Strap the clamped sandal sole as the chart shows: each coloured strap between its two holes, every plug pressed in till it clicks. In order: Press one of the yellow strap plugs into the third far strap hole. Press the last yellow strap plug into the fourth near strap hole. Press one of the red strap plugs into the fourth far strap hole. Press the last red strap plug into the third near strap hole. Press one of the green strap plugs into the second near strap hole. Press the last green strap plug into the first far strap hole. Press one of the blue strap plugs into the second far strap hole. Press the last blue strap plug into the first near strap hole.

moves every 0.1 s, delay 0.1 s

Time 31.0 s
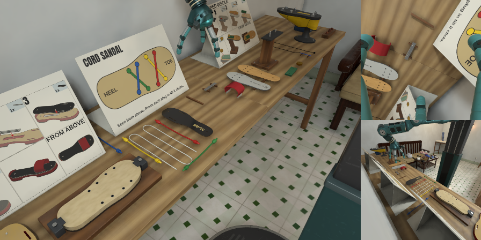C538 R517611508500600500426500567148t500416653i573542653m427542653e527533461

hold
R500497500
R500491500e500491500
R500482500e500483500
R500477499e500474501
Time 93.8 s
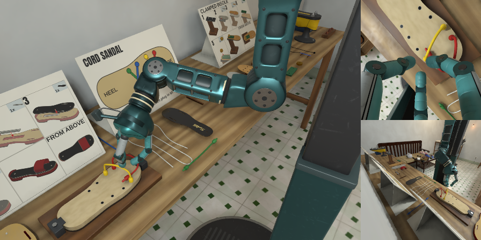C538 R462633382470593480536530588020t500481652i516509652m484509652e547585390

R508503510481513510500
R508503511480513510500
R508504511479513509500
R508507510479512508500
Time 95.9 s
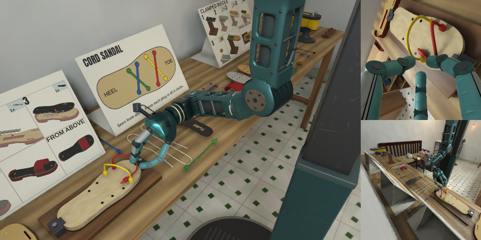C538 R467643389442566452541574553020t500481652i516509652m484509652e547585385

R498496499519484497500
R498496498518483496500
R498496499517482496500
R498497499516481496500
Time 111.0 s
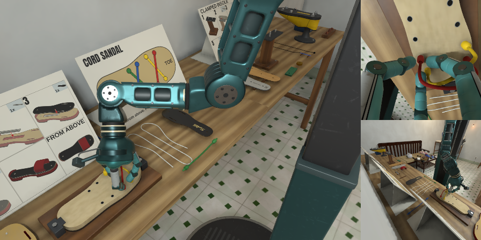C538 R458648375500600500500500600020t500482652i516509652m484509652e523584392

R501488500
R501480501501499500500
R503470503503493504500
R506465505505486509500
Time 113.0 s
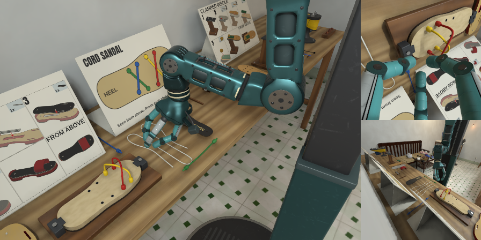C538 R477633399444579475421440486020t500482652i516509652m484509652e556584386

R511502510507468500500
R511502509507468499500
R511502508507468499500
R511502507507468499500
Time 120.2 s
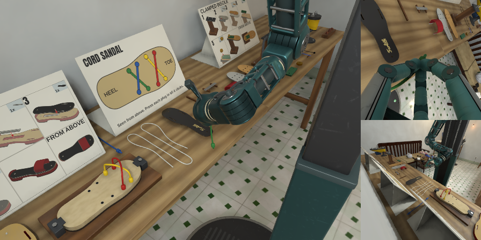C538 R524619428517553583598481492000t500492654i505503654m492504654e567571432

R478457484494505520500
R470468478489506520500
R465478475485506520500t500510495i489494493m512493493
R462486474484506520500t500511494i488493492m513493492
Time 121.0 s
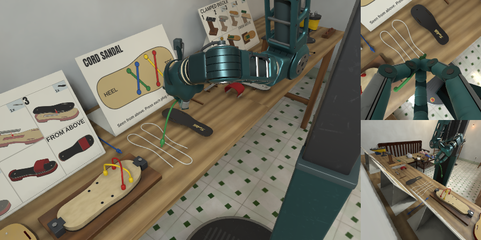C538 R496603408492584554592527471000t500492654i505503654m493504654e565578415

R457497471481510512500i490494494
R456497471482511509500t500510495i489494493m512493493
R456497470484511508500t500511494i488493492m513493492
R456497470485511508500t500510495i488493493m512493493
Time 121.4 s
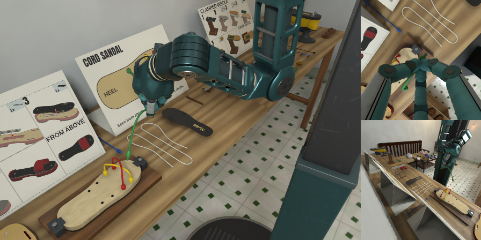C538 R477602395484594531580530449000t500492654i505503653m493504654e552584400

R457498471486511509500t500508496i491495495m509495495
R458500471487510512500
R460503469488509514500
R462510469489508515500t500509496i490494494m511494494
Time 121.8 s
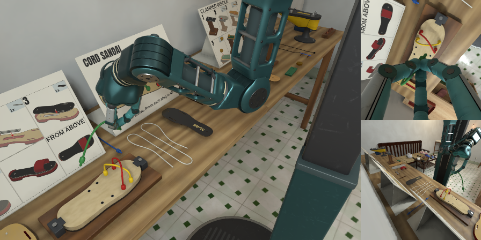C538 R458602381473595515566529431000t500492654i505503653m493504654e536585390

R467520472489507514500t500511495i488493493m512493493
R480534479489506513500t500512494i487492492m514492492
R495545487490506512500i486492491m515491491
R508550495491505510500t500514493i484491490m516491490
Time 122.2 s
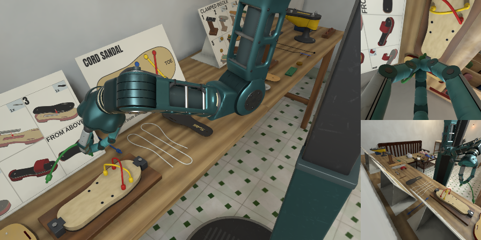C538 R445616369454589503550529418000t500492654i505503653m493504654e535585388

R515551500492504508500t500514492i484491489m517490489
R516547502495502505500
R513540501
R509531501
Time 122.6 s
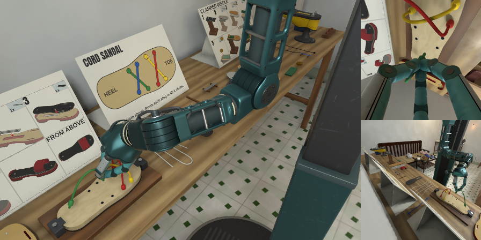C538 R451636369447585498545526415000t500492654i505503653m493504654e542585394

R507524501t500511494i488493492m512493492
R505517500t500508496i491495495m509495495
R504511500
R502505500
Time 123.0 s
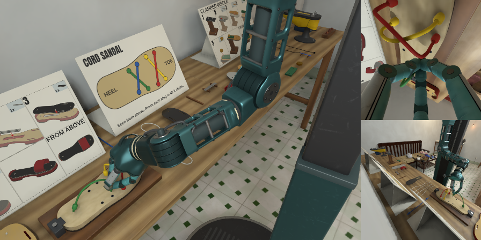C538 R453644369447585498545526415000t500492654i505503653m493504654e543585394

R501502500
hold
hold
hold
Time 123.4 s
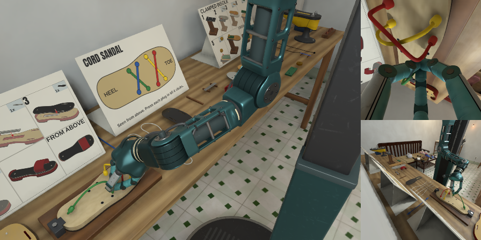C538 R454645369447585498545526415000t500492654i505503654m493504654e543585394

hold
R501501499
R502503497
R501504497
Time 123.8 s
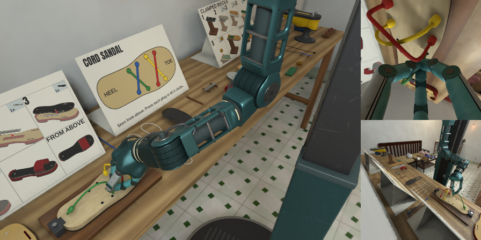C538 R454645369447585498545526415000t500492654i505503654m493504654e543585394

R499505498
R498505498
R499504499
R500506501500500499500t500509496m510494494
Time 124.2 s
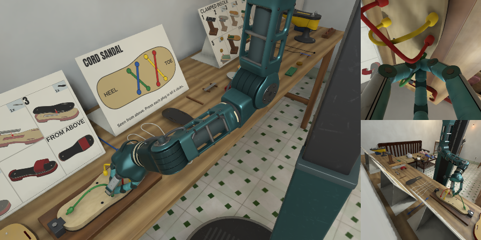C538 R454647368447585498545526415000t500492654i505503654m493504654e542585393

R501507502500500497500t500508496m509495495
R501508502500500495500t500509496m510494494
R500509501500500494500
R500511501501500494500
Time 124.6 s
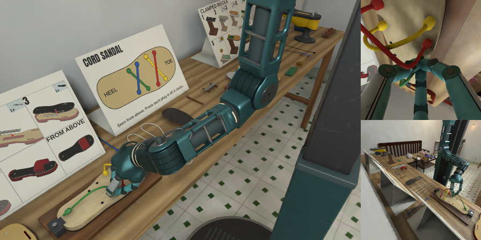C538 R454649368451587498546524415000t500492654i505503654m493504654e541585393

R500512501501500494500
hold
R501508501
hold
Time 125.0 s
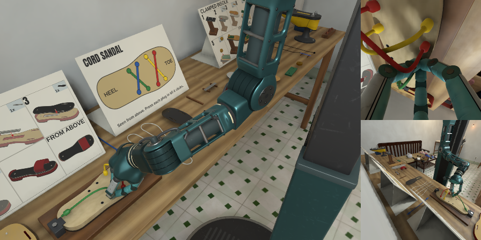C538 R454651368454589498547523415000t500492654i505503654m492504654e539585391

hold
R501501501
R501495501
R499494501
hold
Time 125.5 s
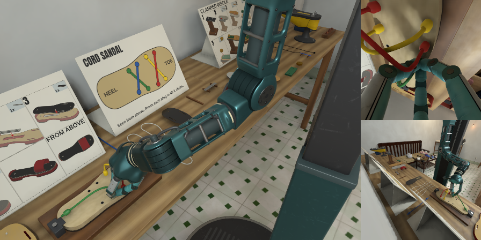C538 R454650369456590499548522415000t500492654i505503654m493504654e540585392

Rt500504497i495497496m505497496
Rt500496498i504502498m497502498
R500498499t500490499i509505499m492505499
Rt500490500i509505500m491505500
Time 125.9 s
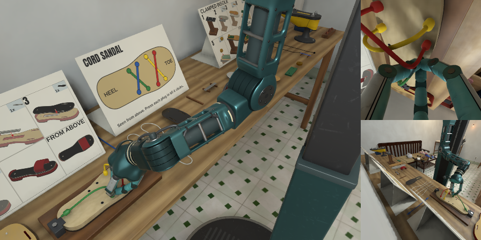C538 R454649369456590499548522415002t500490652i507504652m492505652e540585392

hold
Ri504502500m497502500
hold
R501500501
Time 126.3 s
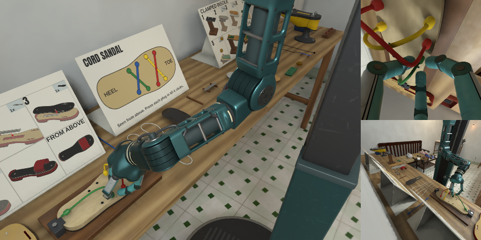C538 R454649368456590499548522415019t500482653i515509653m484509652e540585392

hold
hold
R500500500
R501499500
R503498500
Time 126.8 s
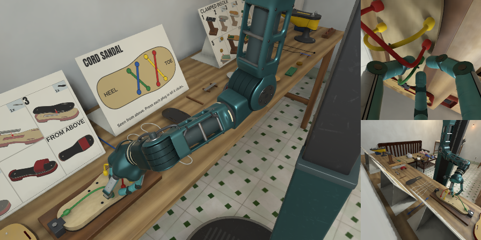C538 R454649369456590499548522415020t500481653i516509652m484509652e540585392

R503496500
R502488500
R500480500
R497472499501497500500
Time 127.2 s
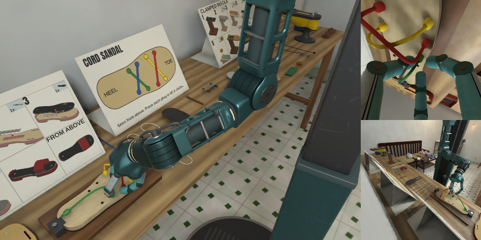C538 R455646369456590499548522415020t500481653i516509652m484509652e541585393

R494469497502492501500
R487477494503485502500
R480488492504479504500
R478496491505477505500
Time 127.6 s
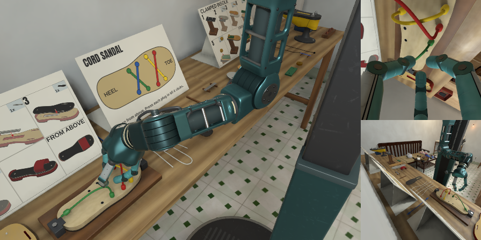C538 R452634367455589495558525422020t500481653i516509652m484509652e542585393

R479500491506477505500
R480502491506477506500
R481503492506477507500
R482505492506477507500
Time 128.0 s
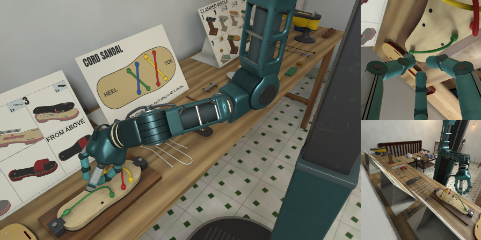C538 R442634363452587487578536449020t500481653i516509652m484509652e542585393

R481507491506477507500
R480512491506478508500
R481517492505480508500
R489518495503487505500
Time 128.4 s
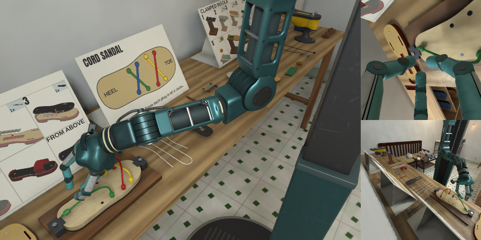C538 R433638358449583477586549485020t500481653i516509652m484509652e537585391

R496515498501494503500
R501511500
R501506500
R500503500
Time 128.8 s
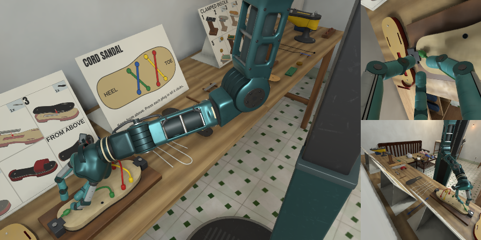C538 R431643357448581474585553494020t500481653i516509652m484509652e536585391

hold
hold
hold
R499502501499500501500
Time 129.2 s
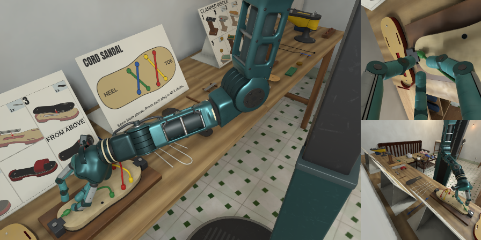C538 R431644357448581474585553494020t500481653i516509652m484509652e535585391

R499504501
R499504500499499501500
R498503500498499501500
R499503501498499501500
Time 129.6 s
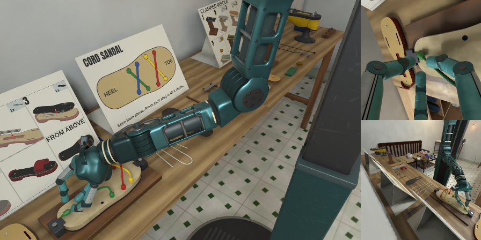C538 R430645357447580473584554494020t500481653i516509652m484509652e535585390

R499503500
R499503500499500501500
R499503500
R498504499499499501500
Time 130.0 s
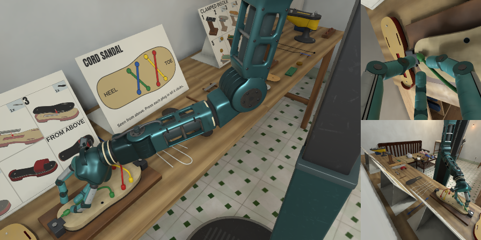C538 R430647358446579471584554493020t500481653i516509652m484509652e534585390

R497505498
R496507499
R496507498t500504499i498499500m502499500
R498505499t500506499i496498500m504498500
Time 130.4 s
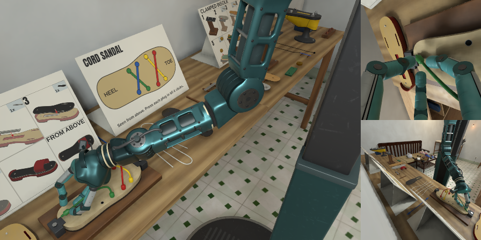C538 R429649357446579470584555494020t500481653i516509652m484509652e532585390

Rt500505500
R500501500t500504500i496498500m504498500
R500502500t500504500i496497500m504498500
Rt500505500i496497500m504498500
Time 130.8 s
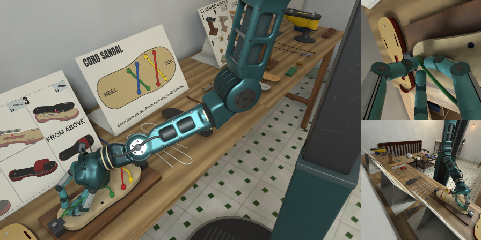C538 R428650357446578470583555494011t500487652i512507652m488507652e531585389

Rt500504500i495497500m504498500
Rt500505500i495497500m504498500
Rt500499500i495497500m505497500
Ri494496499
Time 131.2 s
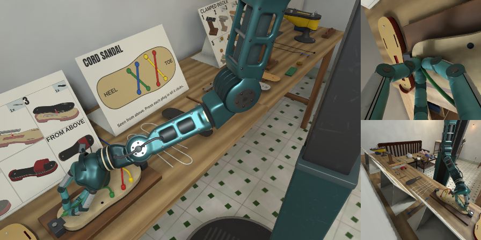C538 R428650357446578470583555494003t500491653i509505654m491505653e530585389

Ri498499498m507496499
Rt500504498i493496495m506496496
Rt500509496i487493492m511493492
Rt500509496i486492492m512493492
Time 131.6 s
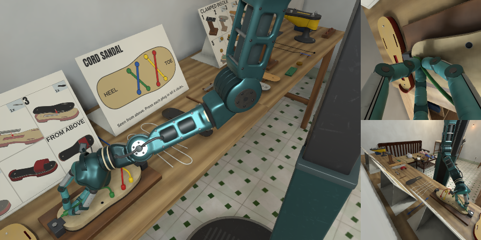C538 R428650357446578470583555494003t500491652i509505654m492505654e531585389

R500500500
R501498501t500505498i489494494m510494494
R501497502
R501497503501501499500t500506498i488493494
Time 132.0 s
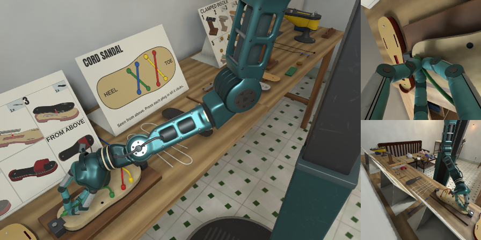C538 R428650357446578470583555494002t500493652i509505654m491505654e531585390

R501497502t500507497i487492493m512493493
R501498501501501498500i486492491m513493492
Rt500508496i485491491m514492492
R500498500501500498500t500509495i484491490m515491490
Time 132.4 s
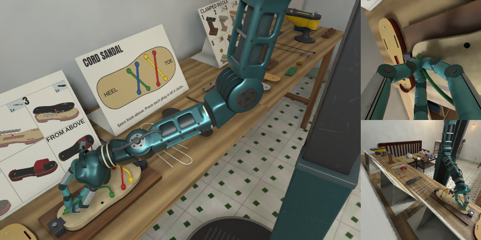C538 R429649358447579471584554493001t500494652i508505654m491505654e532585390

R500498501501500498500i483490490m516491490
R500498501501501498500t500510494i483490489m517490489
R501498501502501498500
R501498501502501497500
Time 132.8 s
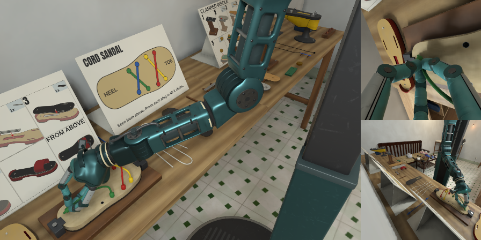C538 R429648358448581472585552493000t500494652i507504654m491505654e532585390

R500498501501501497500t500510495
R500497501502501497500
R500496502503501496500
R501495503504502492500
